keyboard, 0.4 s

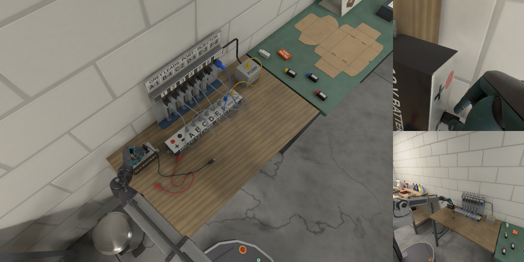R -282 1052 394, 62 47 63, -72 4 69, 0, tips 13 38 121, 15 65 123, 7 33 70, -8 29 65, -17 31 57. Base. Camera 1949, -2 90 43, 100 2 0

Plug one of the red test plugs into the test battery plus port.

> d20 r14 s52 i5 e8 j8 z4 thumb 1 -7 0 index 0 1 0 middle 0 1 8 ring -1 2 9 little -1 1 10
